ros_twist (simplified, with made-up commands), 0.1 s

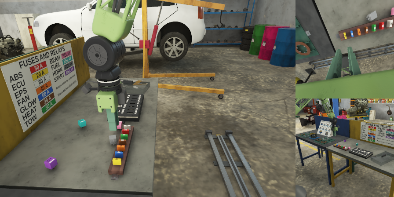R 809 177 175, -1 0 -100, 39 -92 0, 18. Base. Camera 484 572 510, 42 -81 -42, -89 -45 -2

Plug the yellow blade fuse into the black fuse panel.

twist: {linear: {x: 0.010, y: 0.008, z: -0.005}, angular: {x: 0.00, y: 0.00, z: 0.00}}
gripper: {position: 0.018}
cmd_vel: {linear: {x: 0.000, y: 0.000}, angular: {z: 0.00}}
